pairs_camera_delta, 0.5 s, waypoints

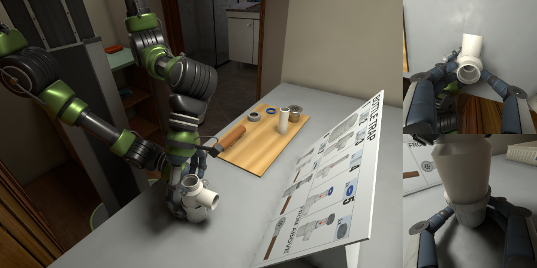R -19 191 624, 48 70 -53, -88 35 -33, 49, tips 0 -34 145, 12 33 146, -12 33 146. L -27 110 556, 10 80 60, -47 57 -68, 41, tips 0 28 145, 12 -30 147, -12 -30 146. Base. Camera 544, -10 -80 -59

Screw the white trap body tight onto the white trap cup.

R: position x=-1 y=+1 z=+1 rotation rx=+0.1 ry=-0.1 rz=+0.1 grip=-15 thumb thumb_x=+0 thumb_y=+32 thumb_z=-10 index index_x=+0 index_y=-27 index_z=-9 middle middle_x=+0 middle_y=-28 middle_z=-9 | L: position x=-1 y=+1 z=+0 rotation rx=-1.4 ry=-4.2 rz=-3.3 grip=-19 thumb thumb_x=+0 thumb_y=-5 thumb_z=+0 index index_x=+0 index_y=+3 index_z=+0 middle middle_x=+0 middle_y=+6 middle_z=+0 | base forward=+0 left=+0 turn_left=+0.0
